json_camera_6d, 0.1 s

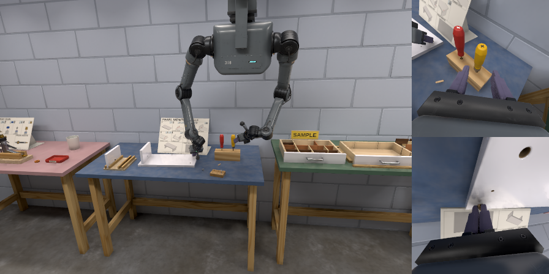R -91 131 1824, -21 47 86, -94 13 -30, 6. L 235 23 1703, -35 27 90, 90 -18 40, 50. Base. Camera 748, -4 -95 -32
{"right": {"position": [-0.091, 0.131, 1.824], "rotation": [0.256, 0.873, -0.414, -0.945, 0.135, -0.299], "gripper": 0.006}, "left": {"position": [0.235, 0.023, 1.703], "rotation": [-0.269, -0.947, 0.177, 0.898, -0.180, 0.401], "gripper": 0.050}, "base": [0.000, 0.000, 0.000]}

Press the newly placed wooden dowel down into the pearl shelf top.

{"right": {"position": [-0.093, 0.109, 1.817], "rotation": [0.174, 0.886, -0.430, -0.963, 0.062, -0.262], "gripper": 0.000}, "left": {"position": [0.234, 0.023, 1.703], "rotation": [-0.268, -0.947, 0.177, 0.898, -0.180, 0.401], "gripper": 0.050}, "base": [0.000, 0.000, 0.000]}
